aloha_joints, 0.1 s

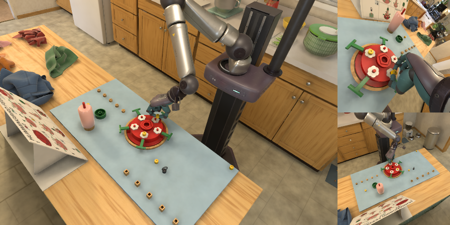R joints 59 64 58 127 -117 74 138, 424 -134 84, 0 0 -100, 45 -89 0, 5, tips 17 33 106, 19 60 108, 6 45 62, -10 43 56, -22 42 51. Torso joints 796. Base. Camera 987 322 843, -58 -41 -71, -64 76 9
[1.030, 1.111, 1.017, 2.222, -2.035, 1.298, 2.402, 0.05, 0.017, 0.033, 0.106, 0.019, 0.060, 0.108, 0.006, 0.045, 0.062, -0.010, 0.043, 0.056, -0.022, 0.042, 0.051, 0.796, 0.000, 0.000, 0.000]

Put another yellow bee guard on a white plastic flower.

[1.049, 1.138, 0.970, 2.207, -2.096, 1.271, 2.404, 0.00, 0.018, 0.038, 0.104, 0.020, 0.053, 0.105, 0.006, 0.045, 0.062, -0.010, 0.044, 0.056, -0.021, 0.041, 0.051, 0.796, 0.000, 0.000, 0.000]
